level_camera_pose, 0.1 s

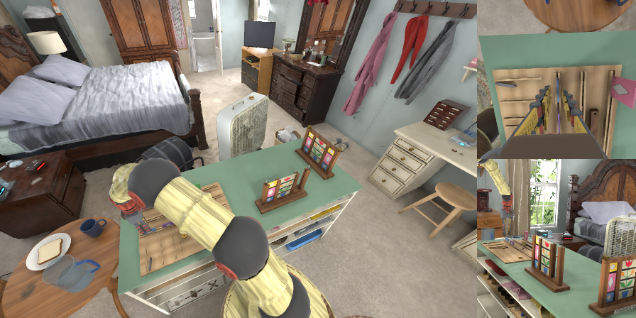R -454 865 420, -1 100 0, -40 0 91, 24. Base. Camera 953, 0 69 72, 100 -1 0
R386716355499600500460500591024 B500500500

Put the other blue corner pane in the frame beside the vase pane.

R386718355
